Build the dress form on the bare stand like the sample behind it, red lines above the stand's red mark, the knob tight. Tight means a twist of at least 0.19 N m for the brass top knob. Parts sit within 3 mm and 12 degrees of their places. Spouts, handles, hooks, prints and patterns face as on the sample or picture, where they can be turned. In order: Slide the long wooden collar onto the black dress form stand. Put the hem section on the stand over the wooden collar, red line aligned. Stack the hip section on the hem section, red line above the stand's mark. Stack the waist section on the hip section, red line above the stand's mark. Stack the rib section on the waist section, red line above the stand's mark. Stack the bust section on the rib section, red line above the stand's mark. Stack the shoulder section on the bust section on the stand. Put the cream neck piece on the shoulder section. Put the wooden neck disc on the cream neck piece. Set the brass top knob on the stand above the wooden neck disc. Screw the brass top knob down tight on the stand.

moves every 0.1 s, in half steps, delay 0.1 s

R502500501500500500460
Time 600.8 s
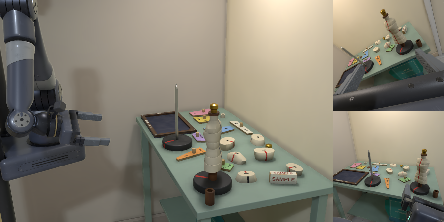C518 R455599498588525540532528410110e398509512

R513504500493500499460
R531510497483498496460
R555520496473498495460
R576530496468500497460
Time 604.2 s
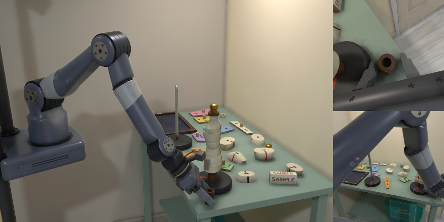C518 R536658497567574498497499400049e460542518

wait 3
R497496500
hold
hold
R499498502500500500460
R499498502500500500460
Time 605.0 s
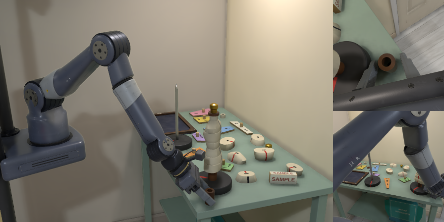C518 R536658496567574498497499400049e460542518

R499498502500500500460
R500500500500500500461
hold
hold
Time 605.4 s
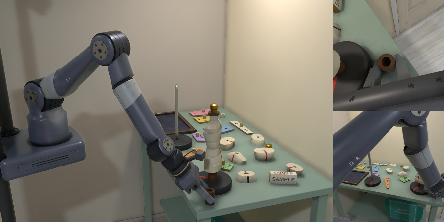C518 R536658497567574498498500400029e460542519

hold
R499484502
R497462500500498500500
R483442512497490500500
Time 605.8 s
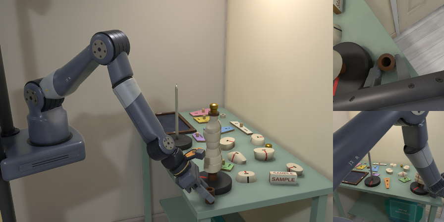C518 R536654497567574498498499400029e458539519

R457434530499482502500
R442434548500476503500
R437438560499472504500
R446442572500470503500
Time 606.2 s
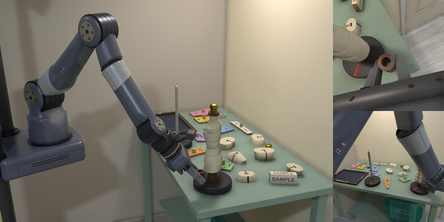C518 R525641505565575508514498401029e449525523

R458442582502470501500
R469442591502472501500
R476442595502472501500
R481442596503472500500
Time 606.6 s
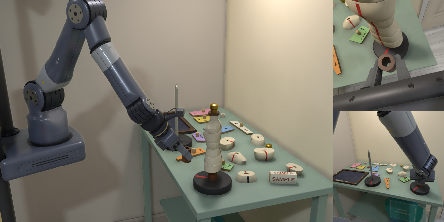C518 R517628524561576522535499406029e440514533

R482444594503474500500
R482444594501474498500
R482444594501474498500
R483444592501474498500
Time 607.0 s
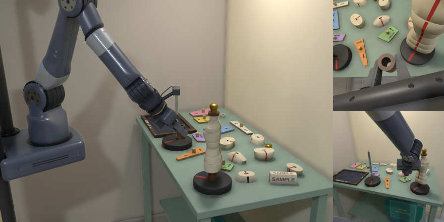C518 R513617544557575534552499414029e432507543

R482442594503474500500
R480444593503474500500
R480446593501474498500
R480444593500474500500
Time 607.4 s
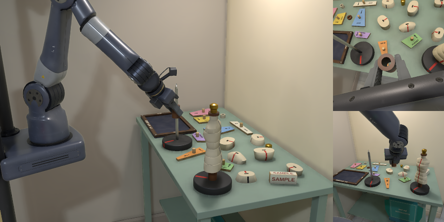C518 R509605564549575545567499426029e422501551

R482444591500476500500
R483444592501476498500
R483444592503476500500
R487448591503476500500
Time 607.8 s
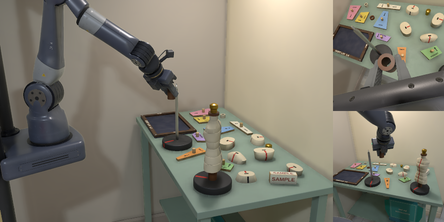C518 R505593584541575553579499439029e414499557

R493452587501478498500
R500460572500482500500
R506472552500488500500
R507486529
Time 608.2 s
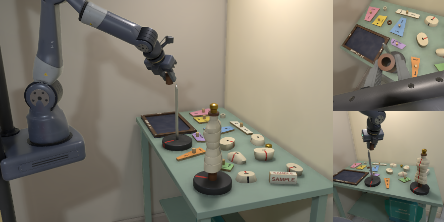C518 R505584600533575557587499450029e413498560

R504494511
hold
hold
hold
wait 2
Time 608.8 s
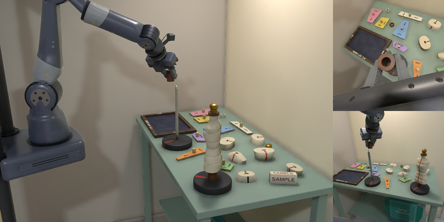C518 R505584601533574558587499451029e413498561

R500502497
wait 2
R502500501
R507500516
R516500531
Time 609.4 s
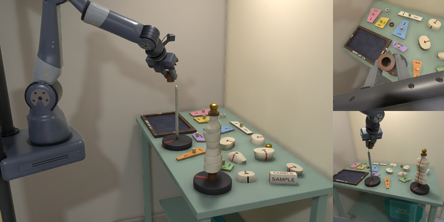C518 R506584601533574558587499451029e414499561

R523500545
R526502547501500498500
R519514537
R511522522
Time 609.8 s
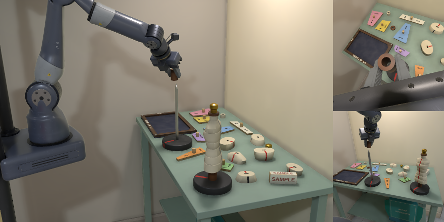C518 R510585611533574558587499451029e420500564

R504526508
R499526502
R498526499
R498530499
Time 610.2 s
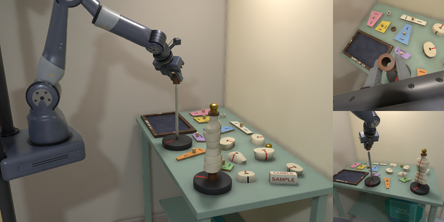C518 R511591613534574558587499451029e423502565

R500544497
R498562499
R500578500
R498588499
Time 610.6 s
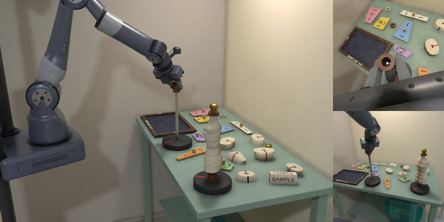C518 R511602613534574558587499451029e430505566

R498594499
R498594499
R498592499
R498592499
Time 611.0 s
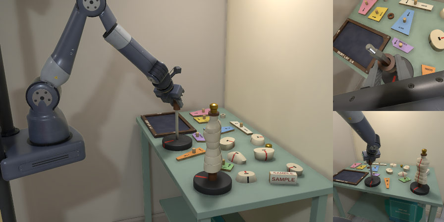C518 R511622613534574558587499451029e444513569

R498594499
R498592499
R498580499
R498568499
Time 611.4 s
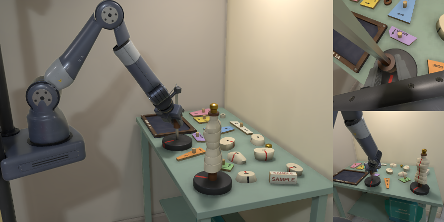C518 R511642613534574558587499451029e457525571

R498548499
R498528499
R498512499
hold
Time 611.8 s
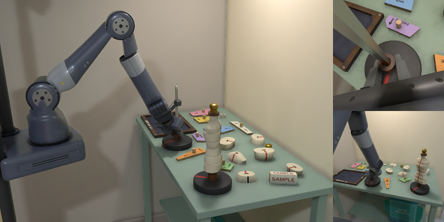C518 R511651613534574559587499451029e462530572

hold
R498502499499500502540
R498502499499500502540
R499500502500500500540
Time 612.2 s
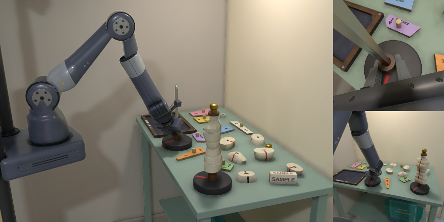C518 R511652613533574558587500451037e462530572

R499498502501500498537
R498498499
R500498497500500500500
R498498499
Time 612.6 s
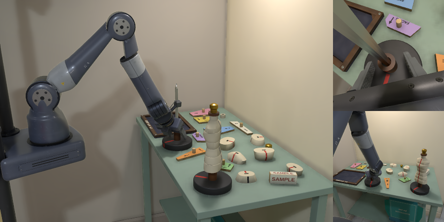C518 R511652613534574559587500451073e462530572

hold
hold
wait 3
R495492491
R485482474
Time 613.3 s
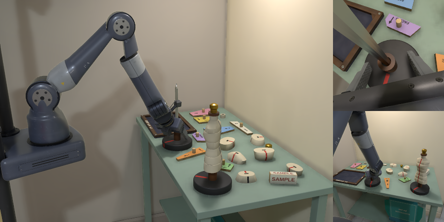C518 R511651612533574558587500451078e461530572

R487478453499496502500
R499478432497492500500
R526482425498492499500
R556488435498494499500
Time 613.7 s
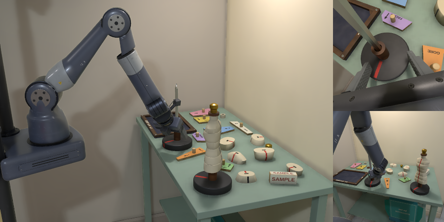C518 R512647599531574559589499454078e460527562

R580496460
R593496488500502500500
R597496508503506500500
R597494518503508500500
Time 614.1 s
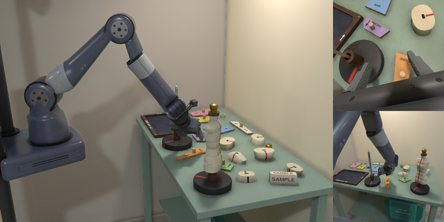C518 R531646595531574559589499454078e465533560

R599494522501508498500
R597494524501508498500
R595498524501508498500
R590500523501508498500
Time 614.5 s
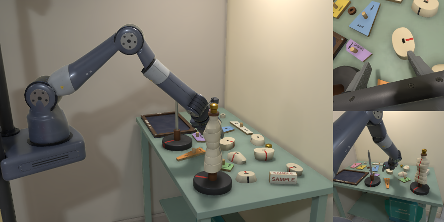C518 R553646600534574558586500449078e472544563

R570506522501506498500
R538516516498504499500
R516518508
R506508502
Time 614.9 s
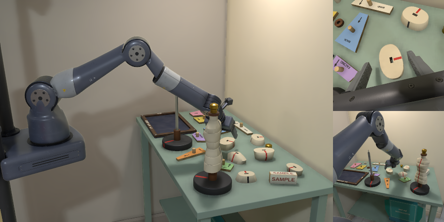C518 R563649604536574556585499447078e476553565

hold
hold
R497498500
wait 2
R497496500
R496496502
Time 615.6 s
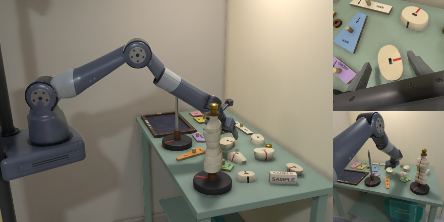C518 R563649604536574556584499446078e476553565

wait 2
R498498499
R498500499
R500514503
R504528508500502500500
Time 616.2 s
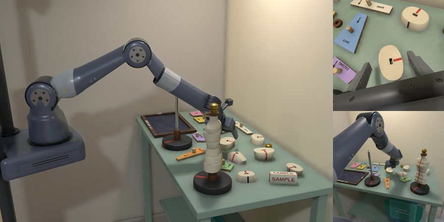C518 R563649604537574556584499446078e476554565

R505538509
R507540511
R505534509
R502522507
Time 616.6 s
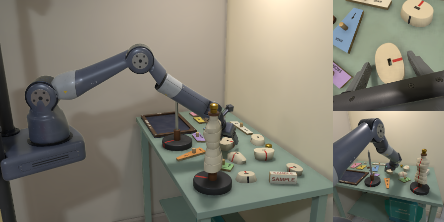C518 R565658606537574556584499446078e479561567

R499510502
hold
hold
hold
hold
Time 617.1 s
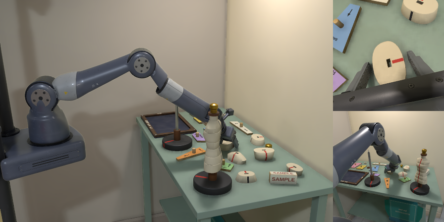C518 R565660607537574556584499446078e479563567

R500498500
R501498498
hold
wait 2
R497498500501500498475
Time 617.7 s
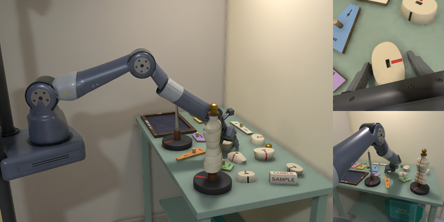C518 R565660607537574556584499446078e479563567

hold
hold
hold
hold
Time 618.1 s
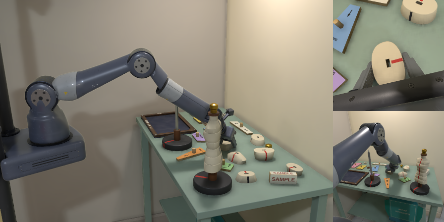C518 R565660607537574556584499446058e479563567

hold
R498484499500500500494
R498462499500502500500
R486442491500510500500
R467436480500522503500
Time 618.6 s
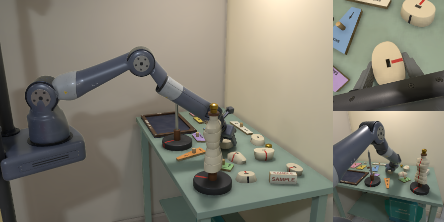C518 R565655606538574556583499444058e477556567

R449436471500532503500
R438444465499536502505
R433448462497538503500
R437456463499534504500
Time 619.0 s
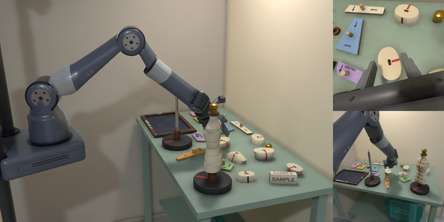C518 R554642600549574545568500426053e466535567

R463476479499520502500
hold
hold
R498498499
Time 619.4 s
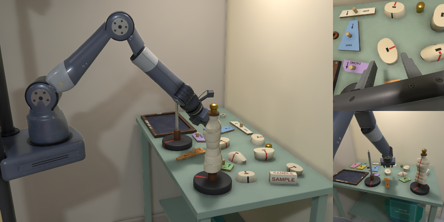C518 R547638596554575538558500418053e462530567

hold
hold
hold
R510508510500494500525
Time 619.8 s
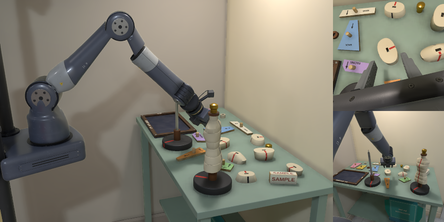C518 R547638596554575538558500419053e462530567

R523520522500486497500
R534534531501480496500
R536538535503480497500
R525538526501486498500
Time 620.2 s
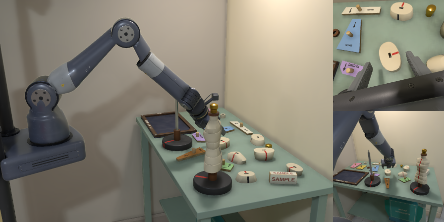C518 R554645602550574545568499426078e469539568

R513530513
R505516504
hold
hold
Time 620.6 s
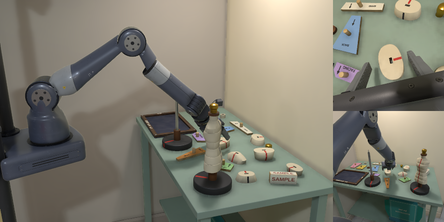C518 R556649604549574546570499428078e471544569

hold
R502512501
R506528505
R508540509
R508540509
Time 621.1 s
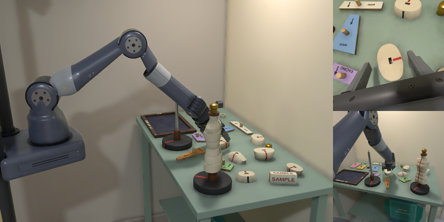C518 R557653605549574546569499428078e473548570

R506532508
R505522504
R502510501
hold
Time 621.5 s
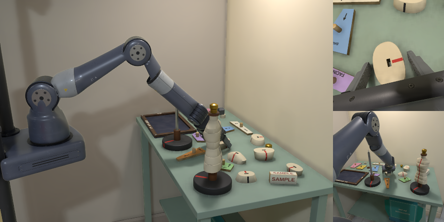C518 R559660606549574546569499428078e475553571

hold
R497500500500500500475
hold
R498498499
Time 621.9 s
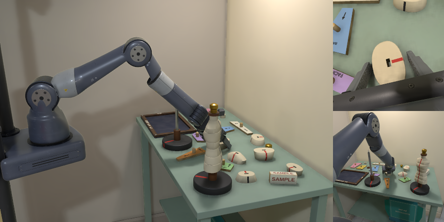C518 R559660607549574546569499428068e475553571

hold
hold
hold
R498486499501500498500
